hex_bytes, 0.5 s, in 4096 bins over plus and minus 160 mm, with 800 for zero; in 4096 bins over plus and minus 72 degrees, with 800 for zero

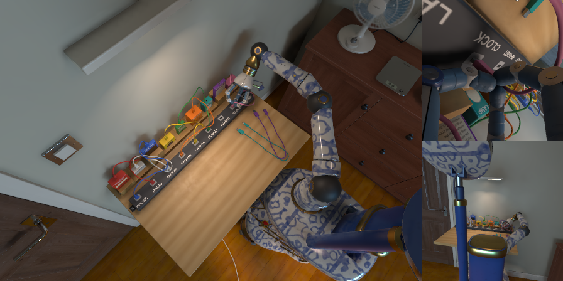R 106 993 596, -40 66 -64, -24 -74 -62, 3, tips 0 -6 126, 8 5 134, -8 11 131. Base. Camera 1052, 0 92 39, 100 0 0

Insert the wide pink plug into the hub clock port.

7EB85B76E7EF7F57F4E8980081A7E47DC7EB7C281B7EF7CD800800800
